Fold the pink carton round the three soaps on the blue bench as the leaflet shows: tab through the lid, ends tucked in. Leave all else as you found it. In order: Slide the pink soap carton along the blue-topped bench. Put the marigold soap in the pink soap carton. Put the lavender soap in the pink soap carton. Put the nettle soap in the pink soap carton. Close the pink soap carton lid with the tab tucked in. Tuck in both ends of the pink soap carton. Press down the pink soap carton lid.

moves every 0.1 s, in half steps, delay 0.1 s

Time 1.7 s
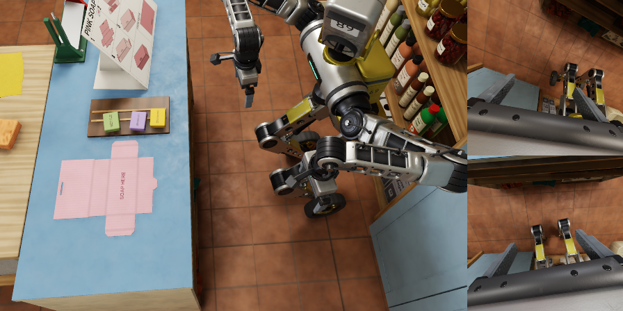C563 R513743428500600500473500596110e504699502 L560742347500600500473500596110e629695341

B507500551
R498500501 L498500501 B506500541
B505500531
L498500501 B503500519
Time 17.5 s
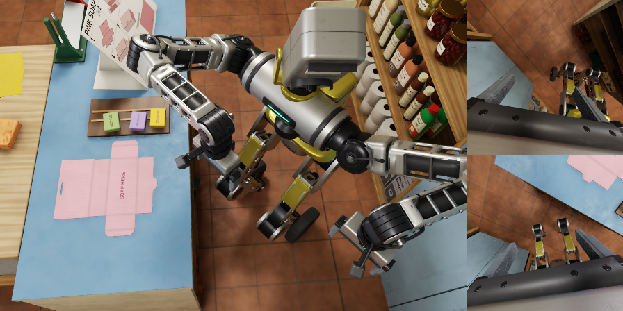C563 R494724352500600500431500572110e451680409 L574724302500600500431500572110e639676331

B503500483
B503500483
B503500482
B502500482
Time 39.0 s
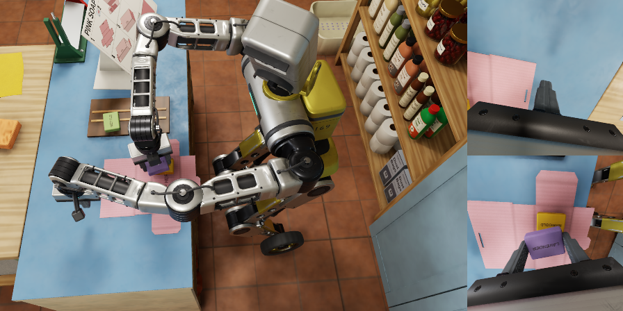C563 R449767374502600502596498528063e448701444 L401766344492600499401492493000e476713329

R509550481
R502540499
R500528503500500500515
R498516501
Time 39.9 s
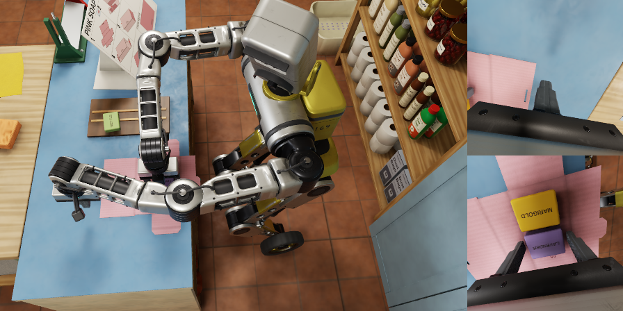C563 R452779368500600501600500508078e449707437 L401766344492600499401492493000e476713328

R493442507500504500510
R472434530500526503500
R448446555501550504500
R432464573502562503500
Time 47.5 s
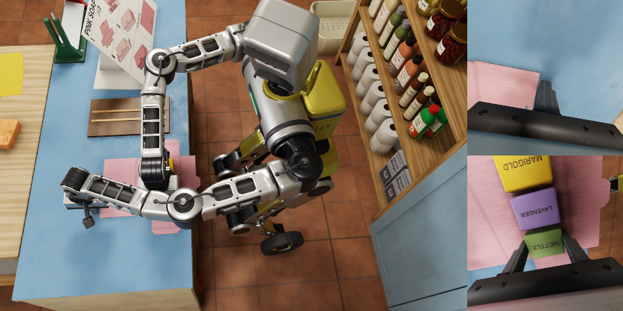C563 R453779353500600500600500508063e454709424 L403781344493600499401493492000e477721326

L510492500
L503484500500500497500
L504474502
L506466501e496476498
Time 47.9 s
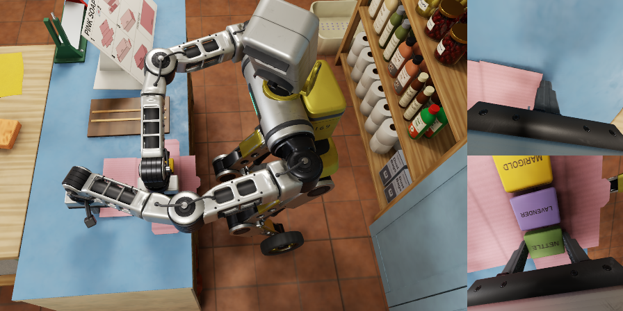C563 R454779353500600499600500509063e454709424 L404779344493600499401493492000e477721324

L511454502501500494500
L516444501
L524438502501500494500
L532434504501500494500
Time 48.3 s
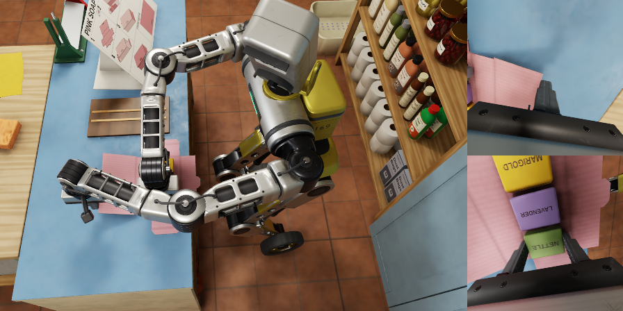C563 R454779353500600499600500509063e454709424 L407768345495600500400495492000e478715323

L542434504501500492500
L550438504
L556444506501500494500e524468461
L558454505
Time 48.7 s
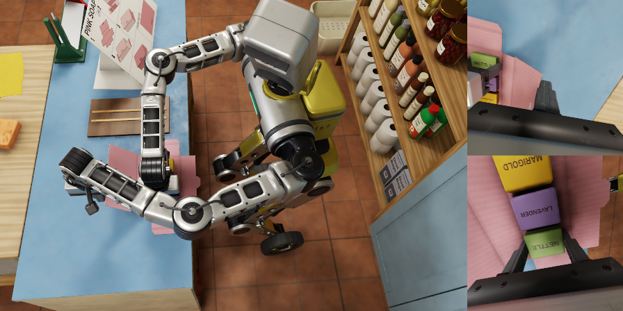C563 R454779353500600500600500509063e454709424 L416754345498600500400498492000e481709316

L545470505
L524486502
L487510499
L456532497
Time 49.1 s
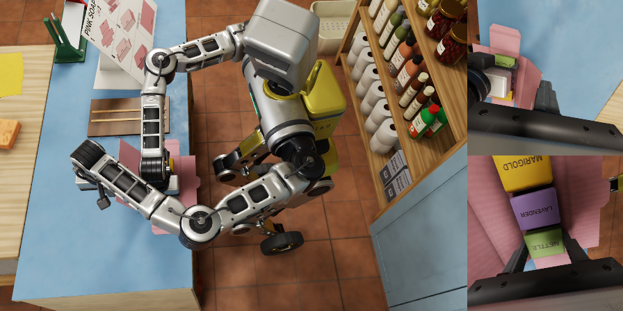C563 R454779353500600500600500509063e454709424 L423748346499600500400499492000e485705310

L442548495500502500500
L440556496500502503500
L440562496499500506500
L439568494
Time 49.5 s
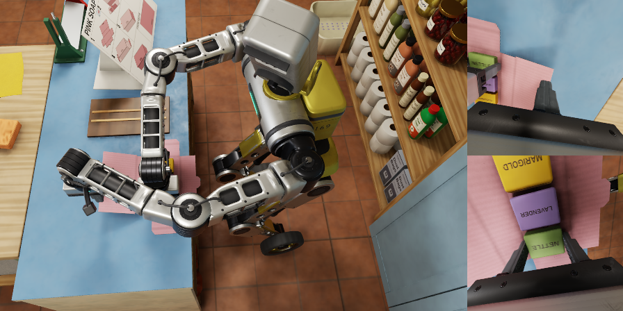C563 R454779353500600499600500509063e454709424 L412758345499600500400499492000e480709318

L447582494500500507500
L459588495500500510500
L478560496499500508500
L490524500
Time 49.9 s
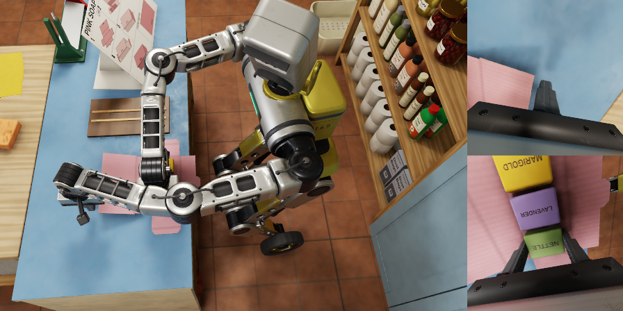C563 R454779353500600499600500509063e454709424 L402775344494600500400494492000e476717328

hold
hold
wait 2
L499502498
L498502497
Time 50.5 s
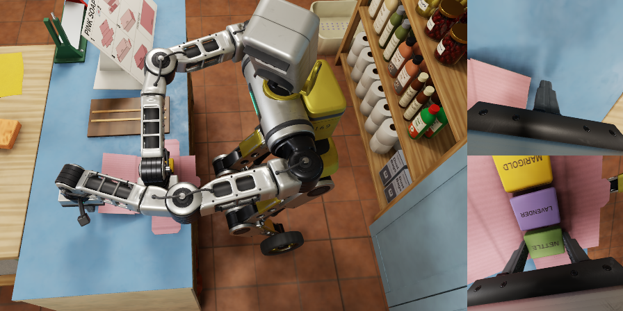C563 R454779353500600499600500509063e454709424 L402776344493600500401493492000e476719329

hold
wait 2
R500504503
R500502503502500499510
R500500503502500499506
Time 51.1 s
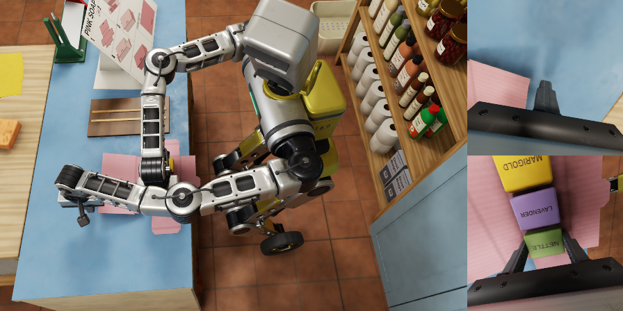C563 R454779353500600500600500509063e454709424 L401776344493600500401493492000e476719329

hold
R500500500
R500498500
R500480500
R500462500498500501533
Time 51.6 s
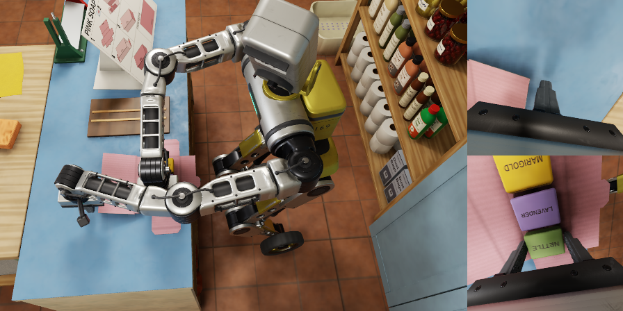C563 R454779353500600500600500509069e454709424 L401776344493600500401493492000e476719329

R497468500487500502500
R493486500477500502500
R488496501472500503500
R490496497471498504500
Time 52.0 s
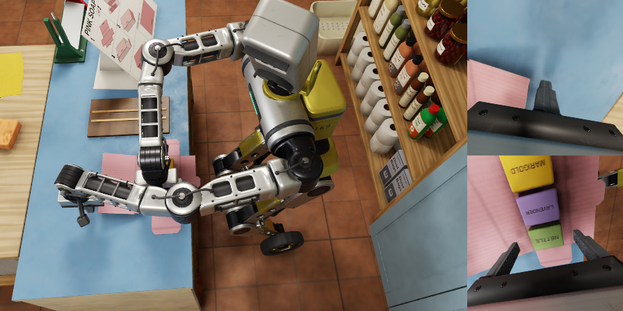C563 R452773353499599489600502509102e452706429 L401776344493600500401493492000e476719329

R493496497471498504500
R492496499470498502500
R492494499470500502500
R493498500472500503500
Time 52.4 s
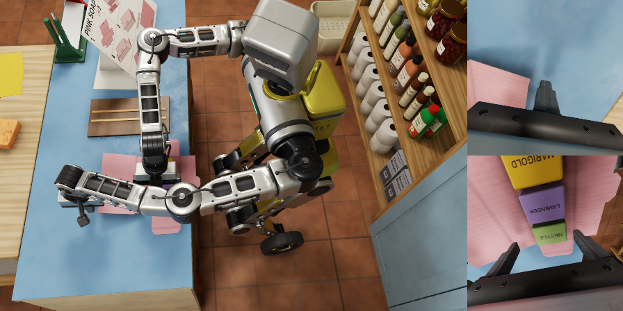C563 R451772353496594467599507509102e448707440 L401776344493600500401493492000e476719329

R496514501482500503500
R498532501
R502534499
R500526500500500497500
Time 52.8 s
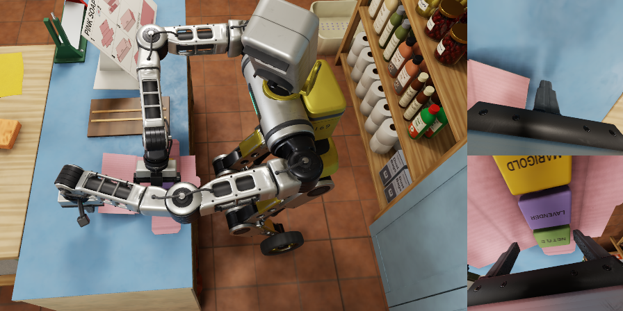C563 R450776353495590457599509508102e446710447 L401776344493600500401493492000e476719329

R500522500500500490500
R498522501502500482500
R498520501502500486500
hold
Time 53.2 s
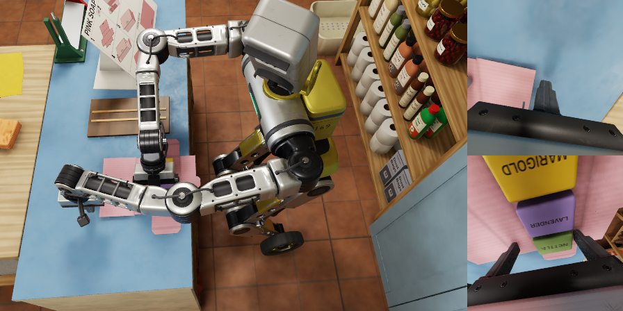C563 R450779353503590457600500508102e446715447 L401776344493600500401493492000e476719329

R500514500
hold
L500504500
L506516501
L508528501
L507526500
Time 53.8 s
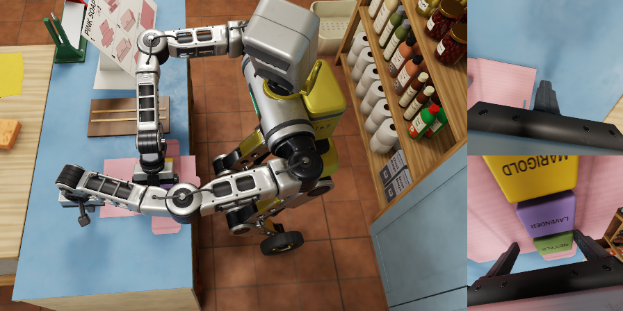C563 R450779353503590457600500508102e446715447 L402777344493600500401493492000e476720328

L504516499e503502493
L507508500e505496486
L511502502
L510494500
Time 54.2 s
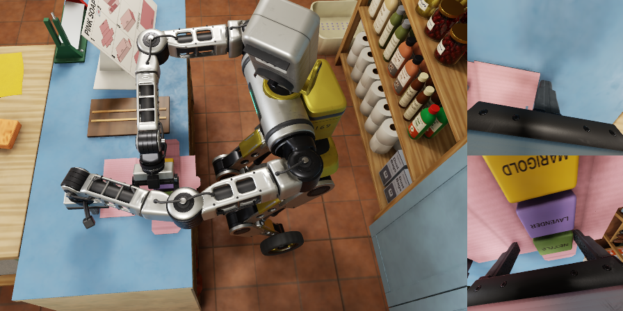C563 R450779353503590457600500508102e446715447 L403781345493600499401493492000e477721326

L504484499500500497500
L504474499501500494500
L507468500501500492500
L513460501500500490500
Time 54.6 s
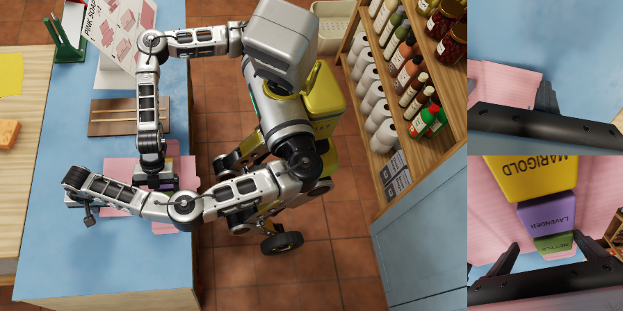C563 R450779353503590457600500508102e446715447 L405778345494600500400494492000e477719325

L517454500500500490500
L524452500502500489500
L531454502502500489500
L537458503501500487500
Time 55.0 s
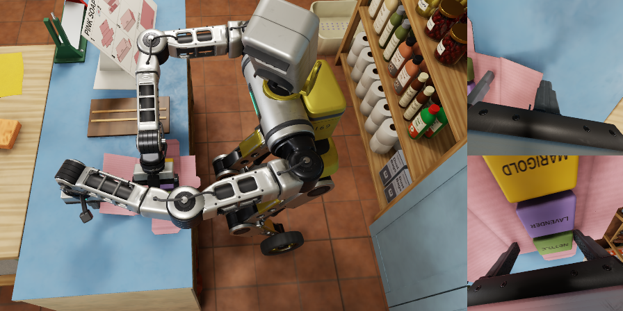C563 R450779353503590457600501508102e446715447 L408768345500600500400500492000e477715325

L541464502501500487500
L547468503501500487500e515482472
L551474503502500489500e515482467
L550482504502500489500
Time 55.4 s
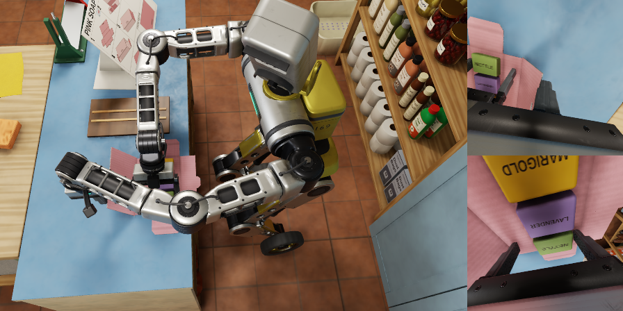C563 R450779353503590457600500508102e446715447 L416760345507600500401507492000e479711320

L541486502500500490500
L526476501
L511464495503500498500
R500514500502500499500 L512472465514502509500
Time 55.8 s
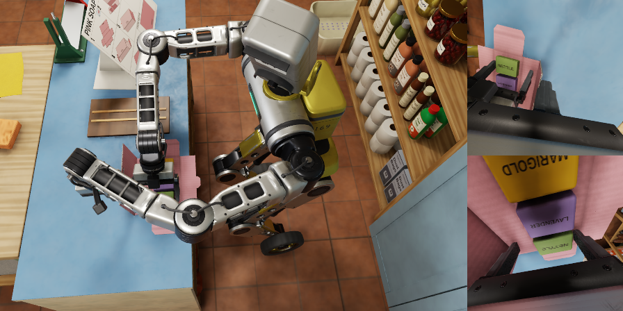C563 R450779353503590457600500508102e446715447 L424756346513599501401513492000e482709315

L524490434524506520540
L544506424529506523500
L560512440532506524500
L574518462534506523500e617534406
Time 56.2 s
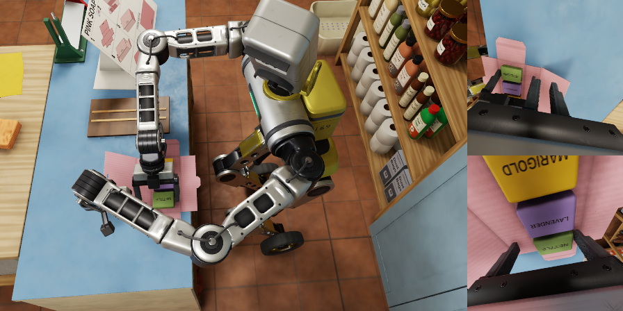C563 R450779353503590457600500508102e446715447 L430752335502599515400502496034e494711298

Re499500496 L583522482534506520500
L589526500534506520500
L590528512536506519500
L588528523536506516500
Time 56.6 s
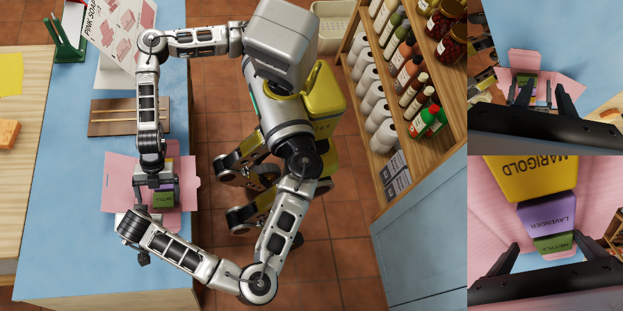C563 R450779353503590457600500508102e446715447 L447756330487591539401486499040e520718281

L585528533536506516500
L582530542538506515500
L576532551537506513500
L564538562538508512500
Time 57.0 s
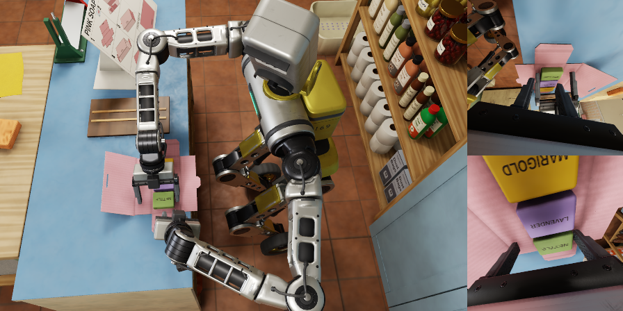C563 R450779353503590457600500508102e446715447 L466762337478575562403474498040e545721276

L551544564540508511500
L532542548539506509500
L514536527536506509500
L503522510523504505500
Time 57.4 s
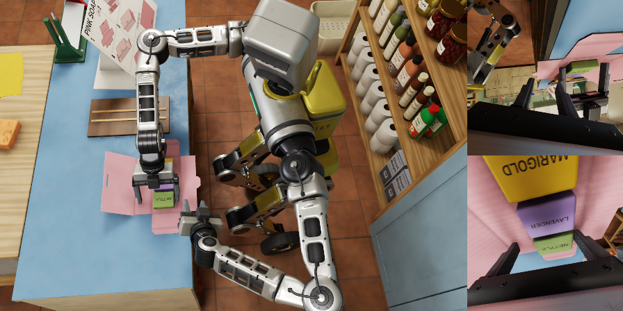C563 R450779353503590457600500508102e446715447 L478771349477553581406467494040e554722276

hold
L500500500
hold
hold
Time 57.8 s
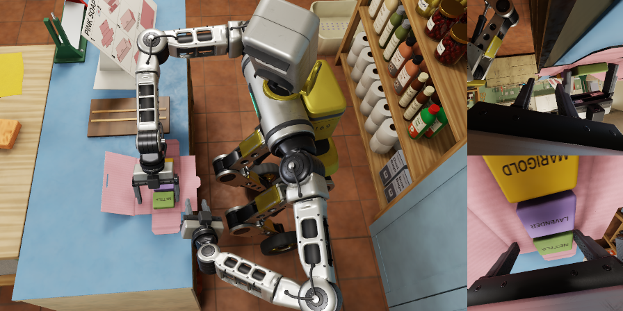C563 R450779353503590457600500508102e446715447 L478773351477544587406466492040e553724276

hold
L489526498
L479546498
L476536498
L480512497
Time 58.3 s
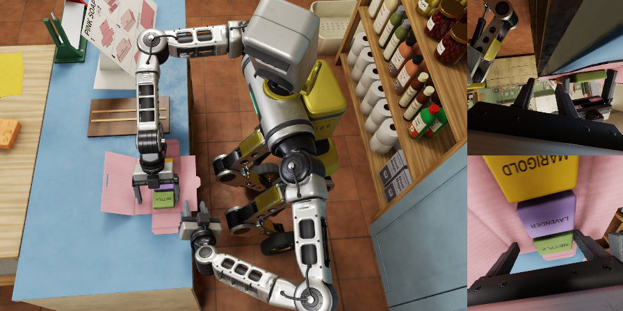C563 R450779353503590457600500508102e446715447 L476778351477544587406466492040e550727276

L488496497499500498500
L492490499499498496500
L492484499498498494500
L492480499497498492500
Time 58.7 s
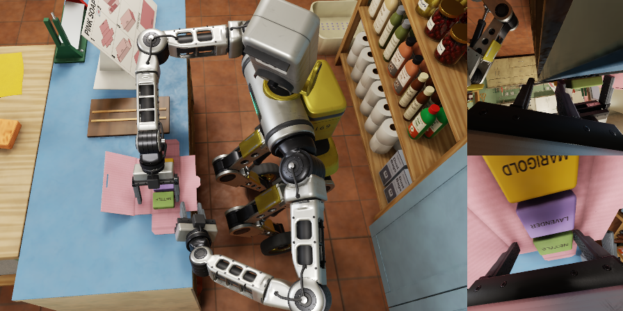C563 R450779353503590457600500508102e446715447 L474779350478545587406468493041e548728276

L487478499495496489500
L484476499493496483500
L482474498492496481500e477488499
R501514502 L477478499489496481500
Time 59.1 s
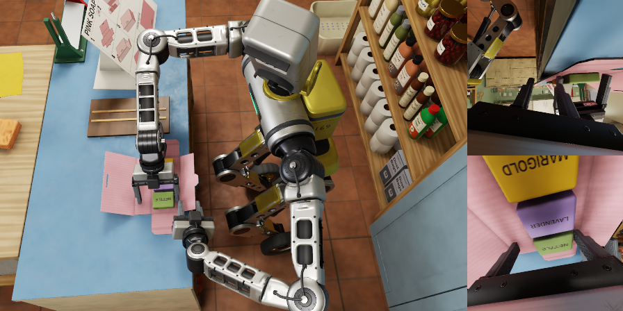C563 R450779353503590457600500508102e446715447 L473775350482550585403476493041e546727276

L476480500489496481500
L473484500489496481500
L472488498490496483500
L472494495491498484500
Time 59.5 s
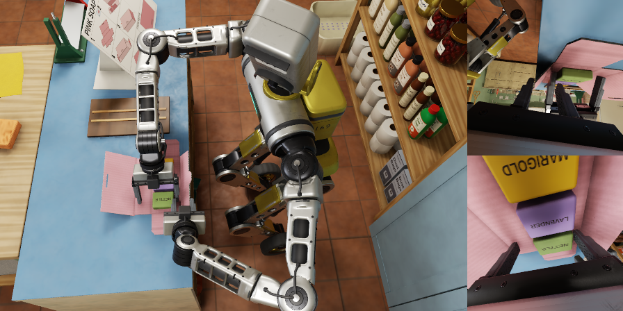C563 R450779353503590457600500508102e446715447 L469771350488559580401490493041e539725276

L477504492493498487500
L482516488496498491471
L501528487
L517532490
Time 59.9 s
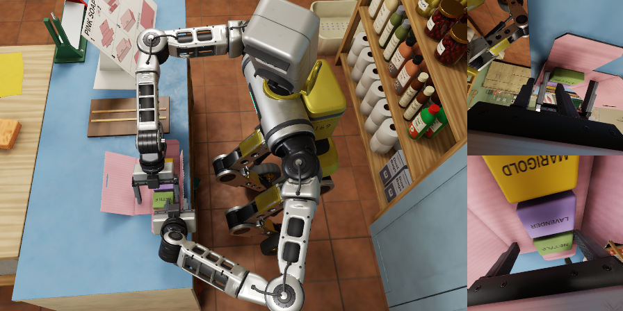C563 R450779353503590457600500508102e446715447 L465771349494564577400500492036e533726277

L513524491
L504512495
hold
L497502500
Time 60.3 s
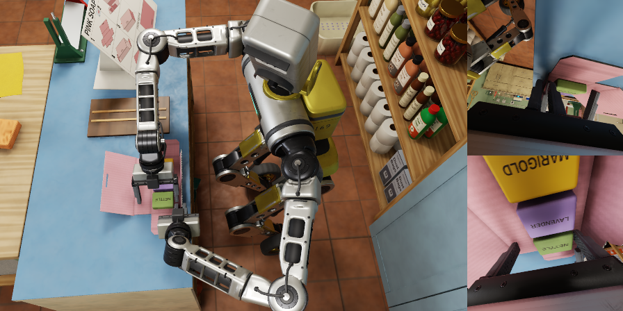C563 R449779353503590457600500508102e446715447 L467776347494564576400500492012e536727277

L497502500500500500488
hold
hold
hold
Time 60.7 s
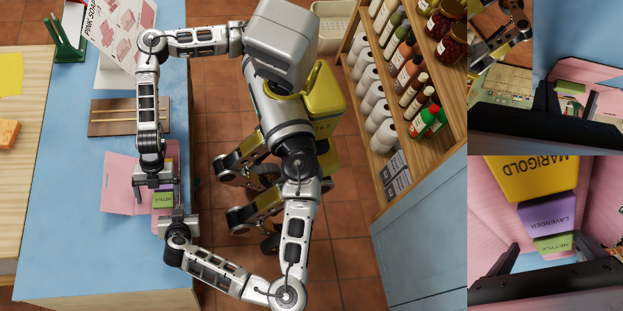C563 R450779353503590457600500508102e446715447 L467776347494564576400499492002e535727277

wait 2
L500504500
R501512502 L500506500
R501500502
R498478501
R493438500
R484406499500500500460
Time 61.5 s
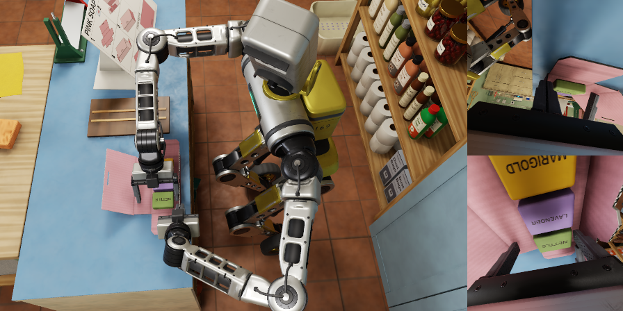C563 R449776353504590458600500508102e446714447 L467776347494564576400499492001e535727277

R466402500500500500460
R444414501502500499460
R422436502502500499460
R407456501500500500460
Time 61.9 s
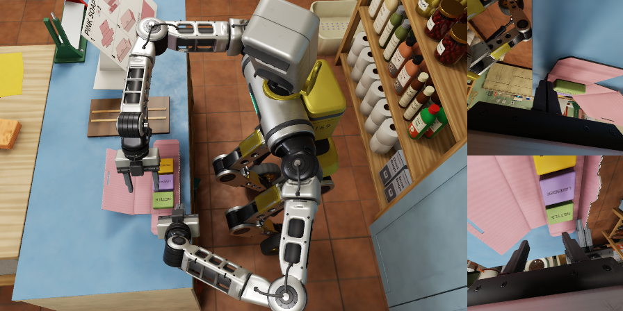C563 R440756353504591458600500508060e447706448 L467776347493564576400499492001e535727277

R395474501500500500460
R392490501500500500478
R397512498
R406536496
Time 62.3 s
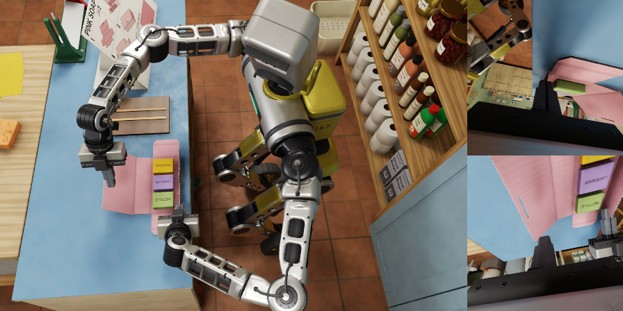C563 R418751354504591458600499508000e448706442 L467776347493564576400499492001e535727277

R439570497
R473588497
R492564499
hold
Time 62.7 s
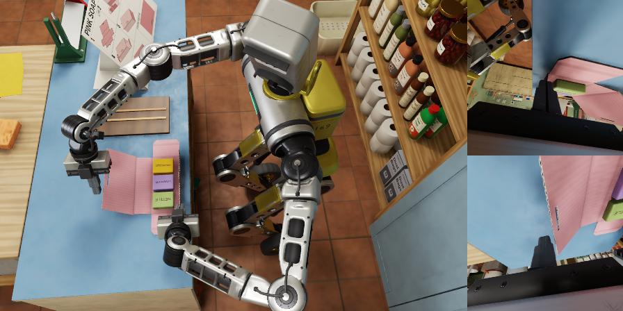C563 R408766353504591458600499509000e450714433 L467776347494564576400499492001e535727277

R497504500
hold
hold
R509494499500502500500
R520486500
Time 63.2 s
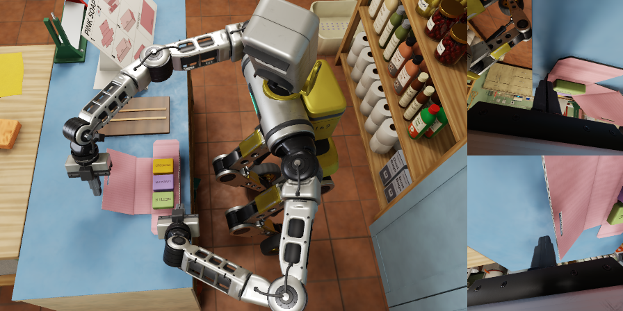C563 R407767353504591458600500508000e450716433 L467776347494564576400499492001e535727277

R535470504
R548458505
R552458504
R551468503
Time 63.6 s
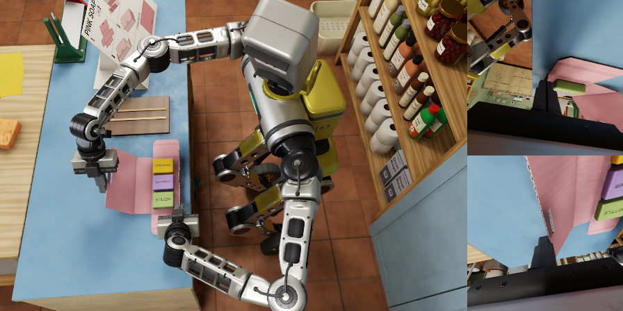C563 R416759354503591458600500507000e447710442 L467776347494564576400499492001e535727277

R551476503
R557478504e499474526
R568482505
R581488506
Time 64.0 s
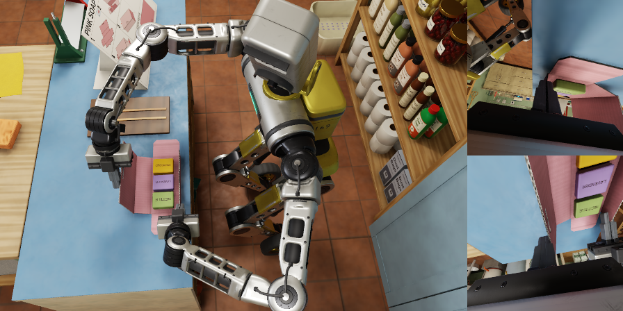C563 R426754354503591458600500507000e447707446 L467776347494564576400499492001e535727277

R586498507
R586508507
R579514507
R571518506
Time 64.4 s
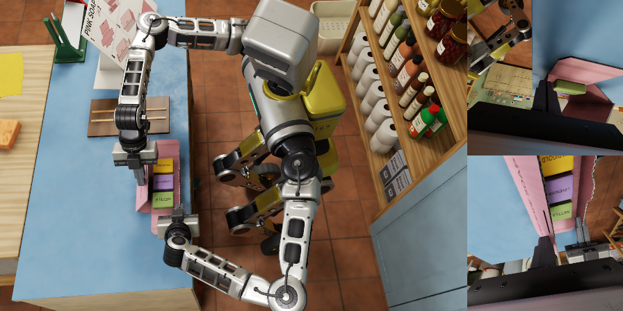C563 R443753356503591458600500507000e447702451 L467776347494564576400499492001e535727277

R562524504
R554528503
R544530503
R532526504
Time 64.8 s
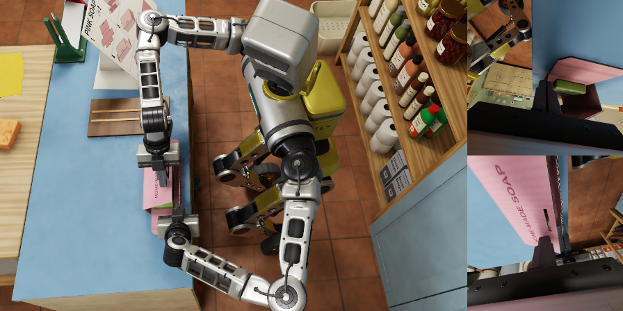C563 R457758357503591458600500507000e447702451 L467776347494564576400499492001e535727277

R518516502
hold
hold
hold
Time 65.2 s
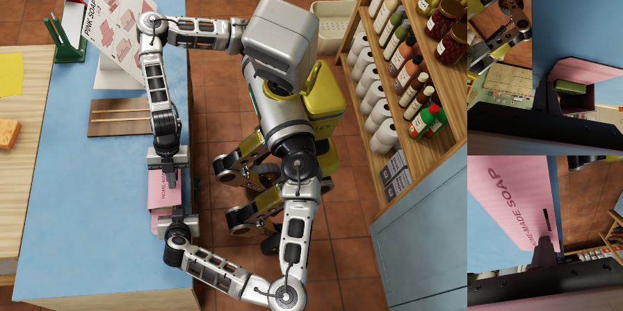C563 R462762357503591458600500507000e447703451 L467776347494564576400499492001e535727277

hold
hold
R497504500
hold
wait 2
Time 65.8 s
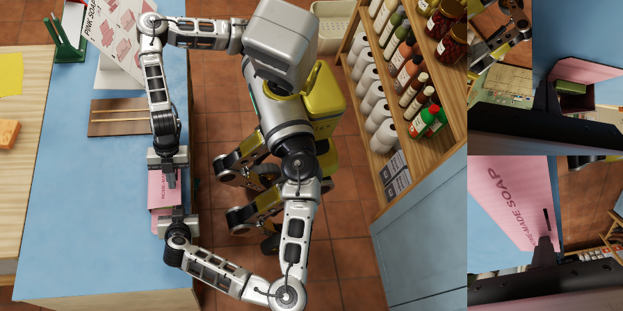C563 R461762357504591458600500508000e447703451 L467776347494564576400499492001e535727277

R507506500
R514512502
R513516501
R504514499
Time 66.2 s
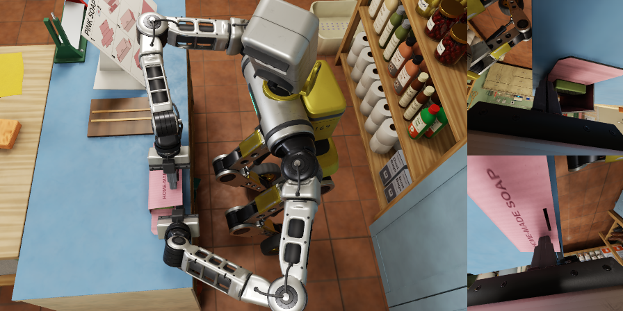C563 R463763357503591458600500507000e447703451 L467776347494564576400499492001e535727277

R497508500
R494508499
R492508499
R489508498
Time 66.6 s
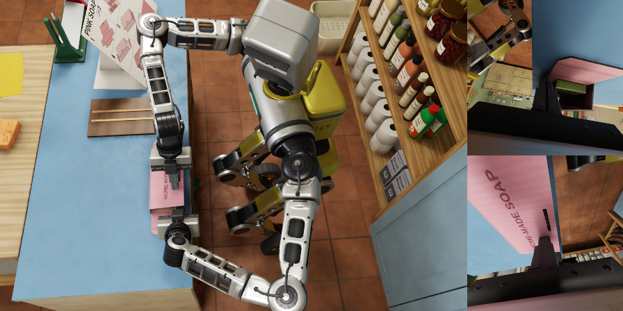C563 R463764357504590458600500508000e447704451 L467776347493564576400499492001e535727277

R489508498
R492506499
R496508498
R500512500
